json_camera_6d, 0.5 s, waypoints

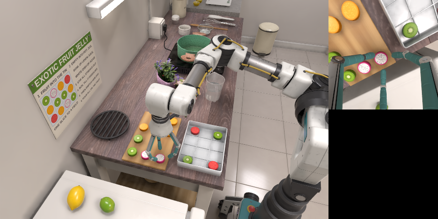R -10 173 909, 1 72 69, 23 67 -70, 48, tips 0 -30 200, 26 15 200, -26 15 200. Base. Camera 808, 0 -72 -69
{"arm": {"position": [-0.010, 0.173, 0.909], "rotation": [0.973, -0.169, 0.159, 0.232, 0.672, -0.703], "gripper": 0.048, "thumb": [0.000, -0.030, 0.200], "index": [0.026, 0.015, 0.200], "middle": [-0.026, 0.015, 0.200]}, "base": [0.000, 0.000, 0.000]}

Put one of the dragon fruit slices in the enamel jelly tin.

{"arm": {"position": [-0.016, 0.193, 0.928], "rotation": [0.971, -0.170, 0.170, 0.240, 0.672, -0.701], "gripper": 0.048, "thumb": [0.000, -0.030, 0.200], "index": [0.027, 0.016, 0.200], "middle": [-0.027, 0.016, 0.200]}, "base": [0.000, 0.000, 0.000]}
